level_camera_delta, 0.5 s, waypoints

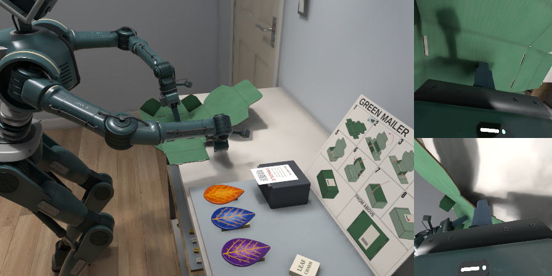R 32 671 1183, -5 65 75, 16 75 -64, 0. L -116 683 1344, 25 94 -25, 21 -30 -93, 0. Base. Camera 1479, 0 49 87, 100 0 0

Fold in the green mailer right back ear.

R448467507493495504500 L499511499500500501500 B500500500
